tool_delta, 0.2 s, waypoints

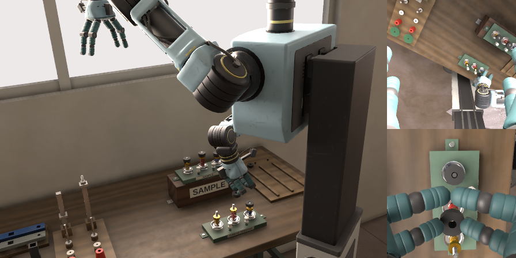R 128 655 1050, 29 95 9, 39 -4 -92, 0, tips 19 -8 107, 19 7 105, -19 16 110, -19 -15 109. L -274 171 1112, 0 100 0, 60 0 80, 112, tips 19 66 131, 19 -66 131, -19 -66 131, -19 66 131. Base. Camera 777, -2 37 93, 100 5 0

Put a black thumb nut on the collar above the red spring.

R483506500500499500500t500500499i500499499m500491494r500509495 L500500500 B500500500
